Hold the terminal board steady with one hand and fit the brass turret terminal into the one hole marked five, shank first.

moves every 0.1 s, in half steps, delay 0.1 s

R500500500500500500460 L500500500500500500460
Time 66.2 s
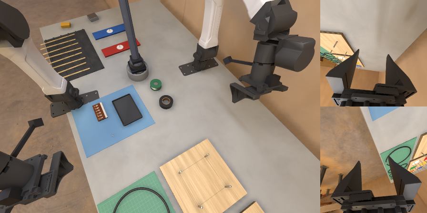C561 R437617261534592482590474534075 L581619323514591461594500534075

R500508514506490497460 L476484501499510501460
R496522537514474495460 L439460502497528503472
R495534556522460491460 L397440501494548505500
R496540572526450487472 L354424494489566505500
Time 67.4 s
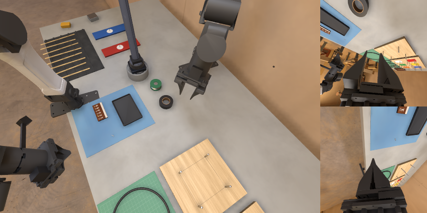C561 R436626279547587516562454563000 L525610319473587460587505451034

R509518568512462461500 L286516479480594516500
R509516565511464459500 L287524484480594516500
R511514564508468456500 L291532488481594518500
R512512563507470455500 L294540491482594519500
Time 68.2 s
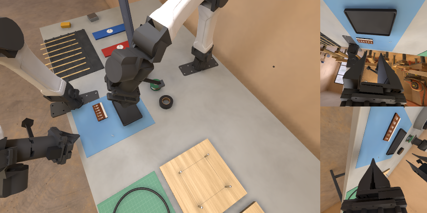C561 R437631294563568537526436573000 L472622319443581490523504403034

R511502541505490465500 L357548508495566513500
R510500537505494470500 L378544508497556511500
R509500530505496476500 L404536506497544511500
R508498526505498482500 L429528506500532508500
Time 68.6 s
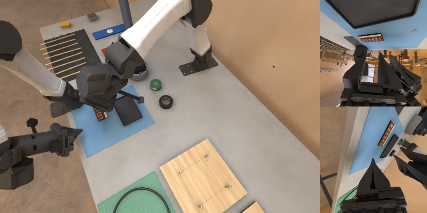C561 R437632299569559542513433573000 L452629318438578504495501400034

R508498520506500486500 L453520508
L470514509503516503500
hold
hold
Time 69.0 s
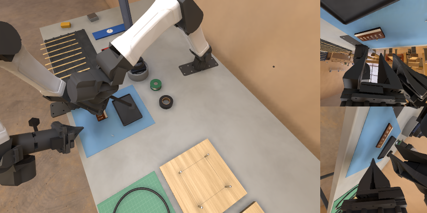C561 R437633301571556543509432573000 L445631317436577508486499401034

hold
hold
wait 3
L494528505504496496482
L494544500504486493500
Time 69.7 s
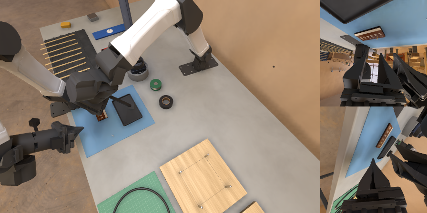C561 R437633301571556543509433573000 L445631317436576509485499401034

L494556497506482492500
L493566496506482492500
L496572498
L499572501505490490500
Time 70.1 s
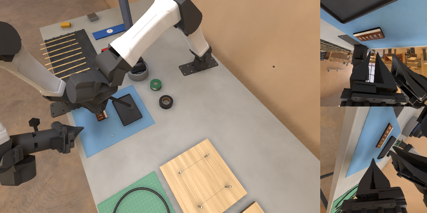C561 R437633301571556543509433573000 L445633317436577507490500401016

L500568503
L501562504
L503556506503496494500
L503552509503498494500
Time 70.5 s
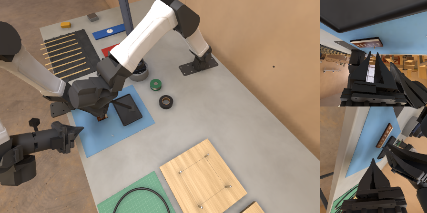C561 R437633301571556543509433573000 L445639316438578506493502400016

hold
L501540507
hold
hold
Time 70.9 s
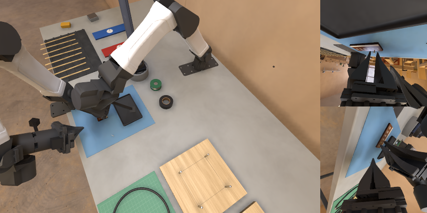C561 R437633301571556543509433573000 L445641316438578506493502400016

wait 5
L493526504503502500500
L486518502504504504500
L490512501501502504500
L494504500500502503500
hold
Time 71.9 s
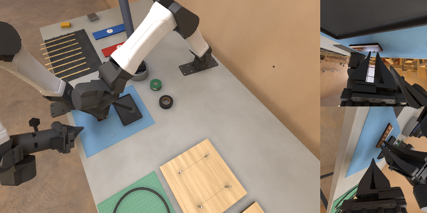C561 R437633301571556543509432573000 L445642316437578506493502400016

hold
hold
L496504501
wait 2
L497500500500500500484
L497498500
L497496500499500501500
hold
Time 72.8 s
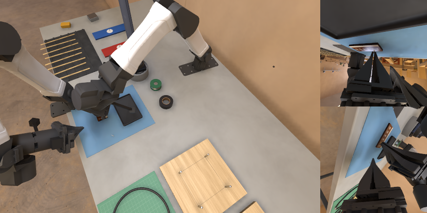C561 R437633301571556543509432573000 L445641316437578506493502400002

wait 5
L494480505498500504500
L493466510498502507500
L493458513498502510500
L493452513
hold
hold
L493464513497502508500
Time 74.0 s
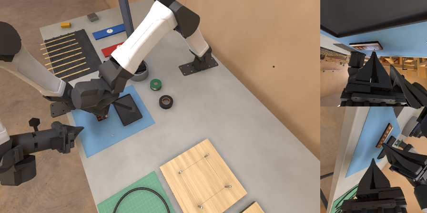C561 R437633301571556543509432573000 L445640316436577505493501400002

hold
hold
hold
L490470510498502507500
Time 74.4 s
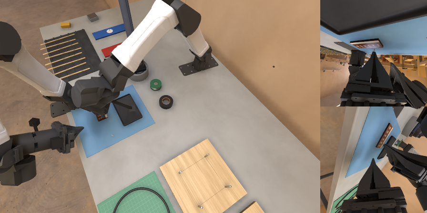C561 R437633301571556543509432573000 L445639316436577505493501400002

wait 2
R527498511503504494500 L481468518496498507500
R546502514499506493500 L472466526494494508500
R561506527499502493500 L465466539
R568510535496500493500 L463474548494496505500
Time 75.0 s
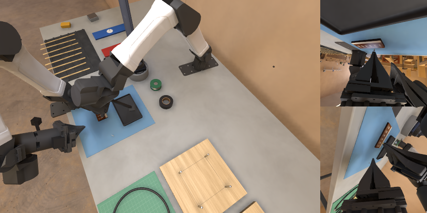C561 R439633303571554544508431572000 L444639318436577505494501400002

R561512539496500493500 L473500544497498500500
R551518540499500493500 L485528534500498494500
R540526539504500493500 L497534520502498493500
R530530535509500495500
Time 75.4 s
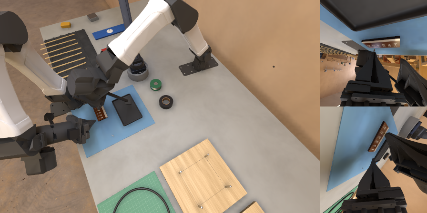C561 R447635310570553547504431572000 L440639325436577505493501400002

R523530528507502496500
R516528520509504497500
R511524514
R508518509 L501526504
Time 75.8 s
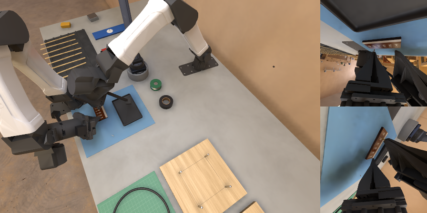C561 R449638315570551550503428570000 L440639325437577505493501400002

R503516497499500499500
R498516489492498500500
R496520484489496500500
R495522483484494501500
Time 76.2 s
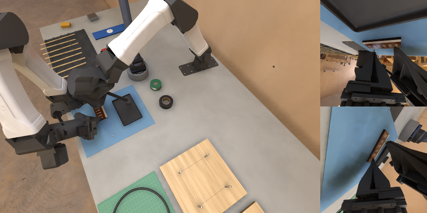C561 R449640315570551550503429570000 L440639325437577505493501400002

R495524483
hold
L501526504
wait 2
L499510496496496498500
L496498487493496501500
L496494484
L496494487
L497494494496498501500
L497496500499500501500
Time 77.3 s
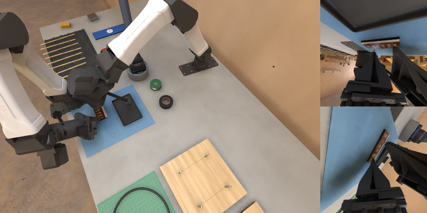C561 R449640315570551550503429570000 L440639324437577504494500400002

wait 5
L500510500501500499500
L501524501503500497500
L503530503503500494500
L503534503
L503534503504500493500
L504532504
L511522514507500493500
L519512526510502490500
L522512529513502490500
L522512532
L523514533514502489500
L523516533
L521528522512500489500
L518540510507500487500
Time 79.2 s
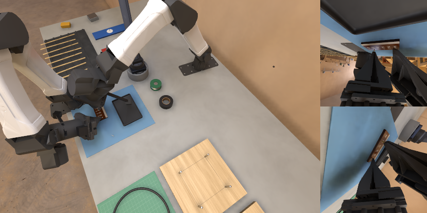C561 R449640315570551550503429570000 L441640324438578504494500400002

L517544509
hold
hold
L517542509
hold
L517536509506500489500
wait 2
L507516504502500496512
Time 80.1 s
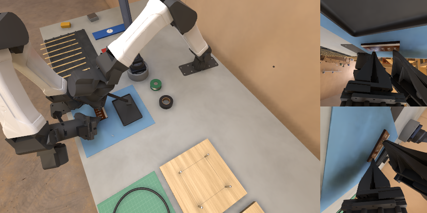C561 R449640315570551550503429570000 L441641324438578504494501400002

L500498500500500500500
L499494499499500501500
R493518484 L499492499
R492502488490496501500 L503480497
R490482493496498501500 L507466496497500500500
R486470491505500506500 L519454493496498496500
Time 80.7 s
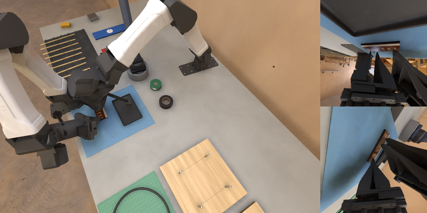C561 R449640315570551549503429570000 L441641324438578504494501400014

R481458485517502512500 L534442493496496493500
R476446465516508517500 L558428497496494487500
R472438444515512522535 L579412500496492484521
R467434421508518526500 L595394499495488483500
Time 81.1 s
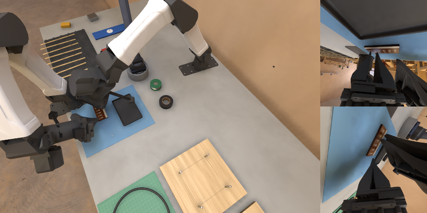C561 R447635311570552549506428569000 L445640325442581505495503400014

R466430406501522527500 L603386496496484484500
R467434410494522522500 L592392493495482489500
R472442427491518520500 L575406492495484491500
R479458457495514515500 L553434494495486494500
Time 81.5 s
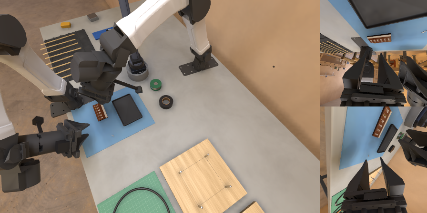C561 R444627296570560539518433572035 L455625324445583500501501400035

R485472484500508511500
hold
hold
hold
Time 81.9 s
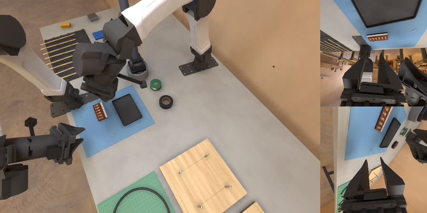C561 R443624292569563536522435572035 L459621324447585498504500400035

hold
hold
hold
hold
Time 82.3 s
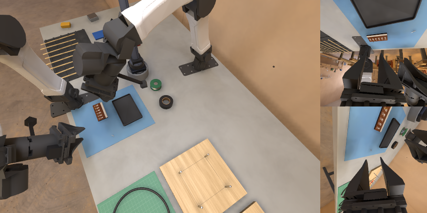C561 R443624293569563536523434572035 L459622324447585498504500400035

hold
hold
hold
hold
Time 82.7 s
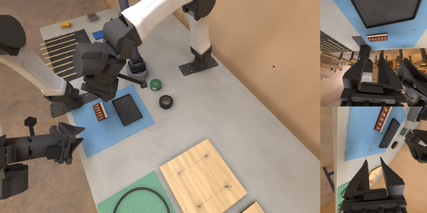C561 R443624293569563536523434572035 L459622324447585498504500400035

done
